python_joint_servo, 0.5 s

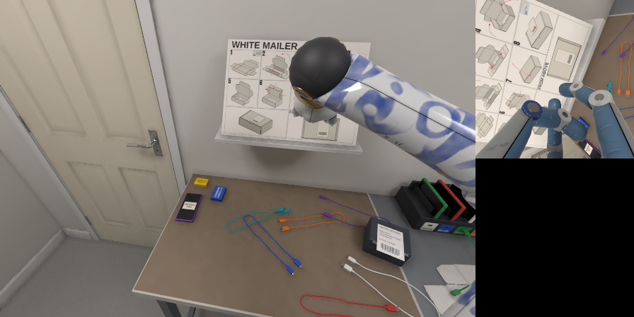R joints 58 39 127 95 93 -93 73, 532 58 508, 80 -21 -56, -52 20 -83, 23, tips 0 28 103, 13 8 147, -13 7 146. Torso joints 530. Base. Camera 26 166 720, 79 13 -60, 17 -99 0
arm.servo_j([1.006, 0.687, 2.222, 1.652, 1.616, -1.617, 1.272])
arm.gripper.move(0.023)
arm.move_thumb(0.000, 0.028, 0.103)
arm.move_index(0.013, 0.008, 0.147)
arm.move_middle(-0.013, 0.007, 0.146)
torso.move(0.530)
base.move(0.000, 0.000, 0.000)

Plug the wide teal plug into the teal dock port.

arm.servo_j([0.852, 0.512, 1.918, 1.747, 1.767, -1.710, 1.760])
arm.move_middle(-0.013, 0.008, 0.147)
